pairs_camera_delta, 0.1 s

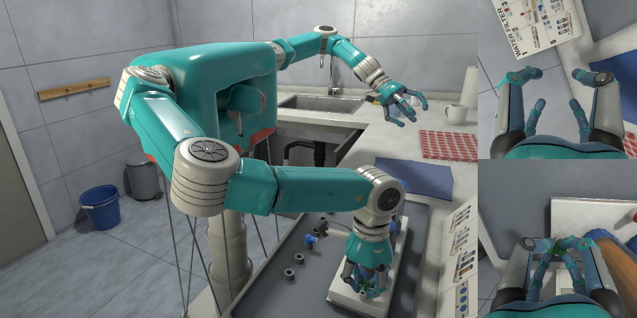R 247 248 614, 8 91 40, 96 -17 20, 17, tips 0 -15 122, 14 0 121, 0 16 122, -16 0 123. L 528 -132 953, 48 77 -41, -72 62 32, 62, tips 0 37 123, 38 0 123, 0 -38 123, -38 0 123. Base. Camera 566, -7 -91 -40

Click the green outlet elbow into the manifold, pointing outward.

R: position x=+0 y=+11 z=+5 rotation rx=+0.2 ry=-0.2 rz=+0.2 grip=-15 thumb thumb_x=-1 thumb_y=+27 thumb_z=-19 index index_x=-34 index_y=+0 index_z=-27 middle middle_x=-2 middle_y=-37 middle_z=-30 ring ring_x=+38 ring_y=+0 ring_z=-32 | L: position x=+1 y=+1 z=-1 rotation rx=+0.0 ry=+0.0 rz=+0.1 grip=-1 thumb thumb_x=+0 thumb_y=+0 thumb_z=+0 index index_x=+0 index_y=+0 index_z=+0 middle middle_x=+0 middle_y=+1 middle_z=+0 ring ring_x=+1 ring_y=+0 ring_z=+0 | base forward=+0 left=+0 turn_left=+0.0
